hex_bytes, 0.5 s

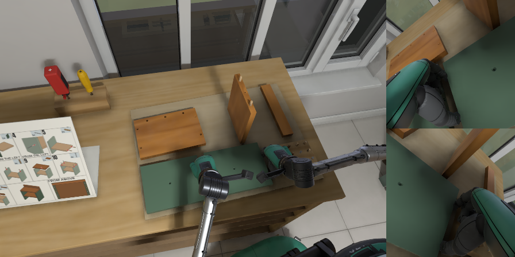R 260 852 347, 1 100 0, -21 0 98, 44, tips 10 6 124, 12 87 125, 7 44 75, -10 40 66, -22 39 60. L 60 854 314, 7 100 1, 24 -1 -97, 44, tips 9 -7 124, 12 -89 125, 6 -43 74, -10 -40 66, -22 -39 59. Base. Camera 880, 1 87 50, 100 -1 0

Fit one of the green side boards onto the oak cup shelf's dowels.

8077F76F680A7FB80289283980380780A7FD7F98008008008008008008008008008118036F68008008008A38008008008008008008018027EE8008007F180C8007F1800800800
